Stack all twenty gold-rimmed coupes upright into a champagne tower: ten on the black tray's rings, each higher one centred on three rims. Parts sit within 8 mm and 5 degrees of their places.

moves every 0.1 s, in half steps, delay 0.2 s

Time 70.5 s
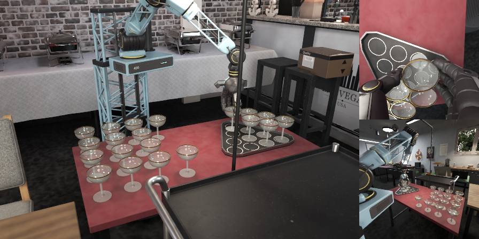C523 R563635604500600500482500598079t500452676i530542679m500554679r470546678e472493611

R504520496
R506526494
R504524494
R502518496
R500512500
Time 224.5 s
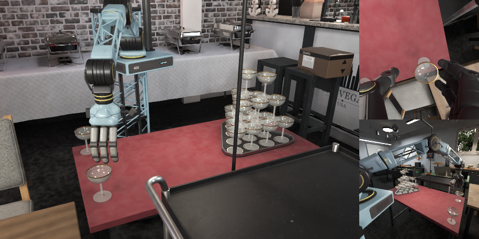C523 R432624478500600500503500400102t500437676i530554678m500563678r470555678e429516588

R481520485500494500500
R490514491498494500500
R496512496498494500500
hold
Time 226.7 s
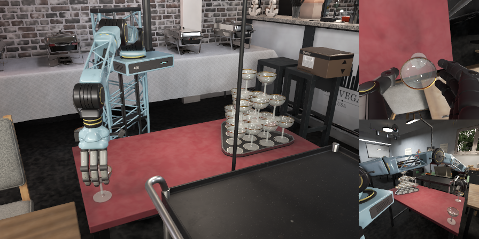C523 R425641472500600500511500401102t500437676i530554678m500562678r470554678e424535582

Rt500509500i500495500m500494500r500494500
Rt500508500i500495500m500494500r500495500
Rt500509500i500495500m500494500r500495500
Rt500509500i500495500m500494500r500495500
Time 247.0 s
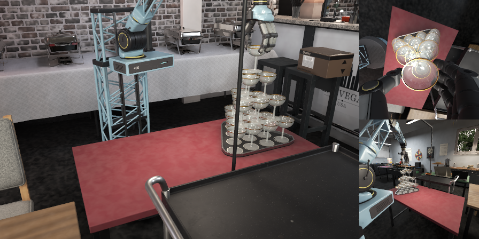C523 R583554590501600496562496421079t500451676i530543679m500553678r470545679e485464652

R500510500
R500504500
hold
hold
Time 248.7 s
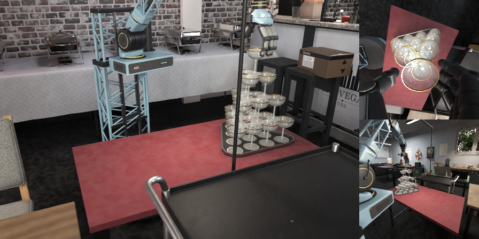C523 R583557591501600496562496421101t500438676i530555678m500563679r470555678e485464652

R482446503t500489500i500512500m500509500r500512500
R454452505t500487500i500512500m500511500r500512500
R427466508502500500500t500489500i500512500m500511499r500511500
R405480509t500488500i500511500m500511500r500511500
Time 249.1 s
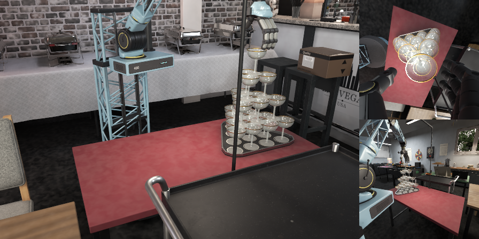C523 R581548591500600496562496421116t500430676i530569678m500569679r470569678e484463654

R395488510t500490501i500511500m500511500r500511500
R391498512502500500500t500490500i500509500m500508500r500508500
R391500514t500492500i500507500m500508500r500507500
R391502512504500502500t500495500i500505500r500506500
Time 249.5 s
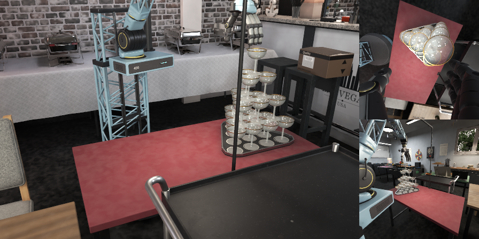C523 R562545593501600496562497421144t500416677i530584678m500584678r470584678e471453660

R393504512t500495500r500504500
R399506511m500501500
R409506509
R427506508502500502500
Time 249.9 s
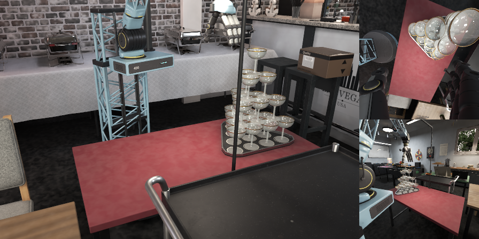C523 R540546595501600498562498421152t500408676i530590678m500590678r470591678e456444668

R446510507504500502500
R464512504
R476512501
R488512501
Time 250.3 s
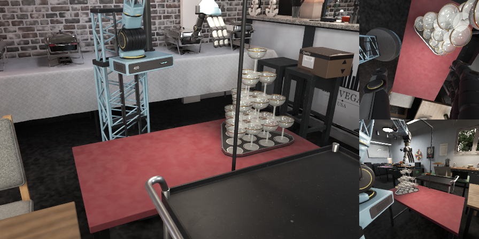C523 R526547597500600499562499421152t500407676i530590678m500591678r470591678e448441674

R494510500502500500500
hold
hold
hold
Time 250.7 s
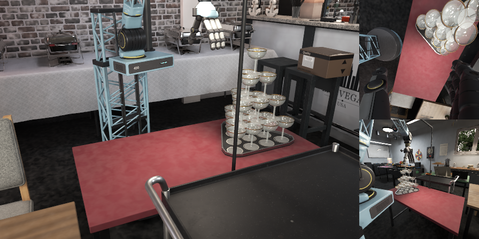C523 R524549597500600500562500422152t500407676i530590678m500591678r470591678e447440675

hold
hold
hold
hold
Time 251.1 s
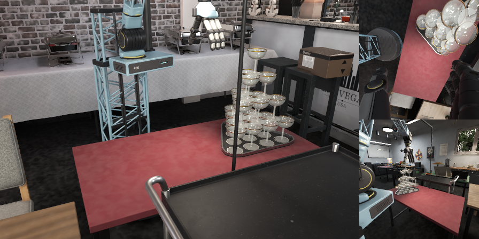C523 R524549597500600500562500421152t500407676i530590678m500591678r470591678e447440674

hold
hold
hold
hold
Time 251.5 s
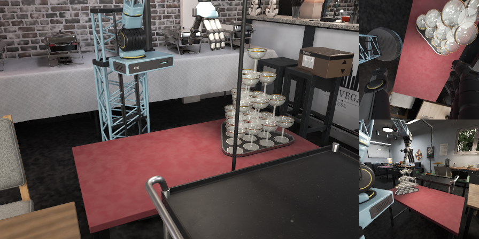C523 R524549597500600500562500421152t500407676i530590678m500591678r470591678e447440674

done
